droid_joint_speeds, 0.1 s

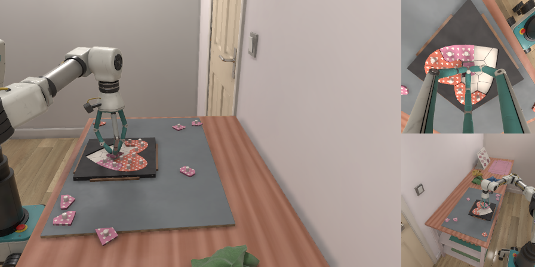R joints 94 59 -75 128 93 -100 -39, 521 -227 45, -1 0 -100, -32 95 0, 7, tips 0 -9 199, 9 5 199, -9 5 199. Torso joints 208. Base. Camera 660 -1166 535, 14 90 -42, 99 -13 4

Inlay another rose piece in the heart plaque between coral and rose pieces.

[-0.04, 0.00, -0.02, 0.00, -0.06, 0.03, 0.00, 1.00, 0.000, 0.000, 0.000, 0.000, 0.000, 0.000, 0.000, 0.000, 0.000, 0.000, 0.000, 0.000, 0.00]
